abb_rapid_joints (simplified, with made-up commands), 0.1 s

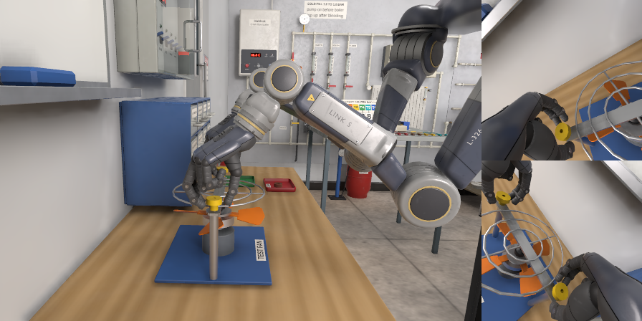R joints -37 44 48 88 -10 -88 -40, 571 -112 166, 0 -1 -100, 89 45 -1, 33, tips 14 23 124, 24 71 125, 7 71 125, -10 41 64, -22 40 58. L joints -22 33 11 90 -19 -87 17, 572 121 165, 0 -1 -100, -98 -20 0, 33, tips 15 -23 124, 24 -70 125, 7 -71 125, -10 -39 65, -22 -39 59. Torso joints 537. Base. Camera 521 693 359, 1 -98 -21, -100 -1 2
T_ROB_R: MoveAbsJ [-36.9,43.6,48.2,87.7,-9.7,-87.9,-40.5], v10, fine, tool0;
T_ROB_R: g_MoveTo 32.7;
T_ROB_R: Set_thumb [14.4,23.0,123.8];
T_ROB_R: Set_index [24.2,70.5,125.1];
T_ROB_R: Set_middle [6.8,71.0,125.2];
T_ROB_R: Set_ring [-9.8,40.9,64.0];
T_ROB_R: Set_little [-21.6,39.6,58.0];
T_ROB_L: MoveAbsJ [-22.0,33.3,10.9,89.9,-18.8,-87.3,17.4], v10, fine, tool0;
T_ROB_L: g_MoveTo 33.0;
T_ROB_L: Set_thumb [15.2,-22.5,124.0];
T_ROB_L: Set_index [24.2,-70.2,125.2];
T_ROB_L: Set_middle [6.6,-70.7,125.2];
T_ROB_L: Set_ring [-9.8,-39.3,65.0];
T_ROB_L: Set_little [-21.6,-39.1,59.2];
Set_torso [536.7];
Set_base [0.0,0.0,0.0];

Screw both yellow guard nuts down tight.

T_ROB_R: MoveAbsJ [-25.0,48.8,43.9,76.0,2.6,-100.3,-67.8], v500, fine, tool0;
T_ROB_R: g_MoveTo 32.8;
T_ROB_R: Set_thumb [14.1,22.8,123.8];
T_ROB_R: Set_index [24.3,70.6,125.1];
T_ROB_R: Set_middle [6.5,71.6,125.2];
T_ROB_R: Set_ring [-9.8,41.0,65.3];
T_ROB_R: Set_little [-21.0,39.7,58.7];
T_ROB_L: MoveAbsJ [-28.1,39.3,10.7,80.4,-38.3,-95.8,47.6], v400, fine, tool0;
T_ROB_L: g_MoveTo 33.3;
T_ROB_L: Set_thumb [15.4,-22.3,124.1];
T_ROB_L: Set_index [24.3,-69.8,125.1];
T_ROB_L: Set_middle [6.7,-70.6,125.2];
T_ROB_L: Set_ring [-9.8,-40.3,65.9];
T_ROB_L: Set_little [-21.3,-39.1,59.2];
Set_base [-0.1,0.0,0.0];
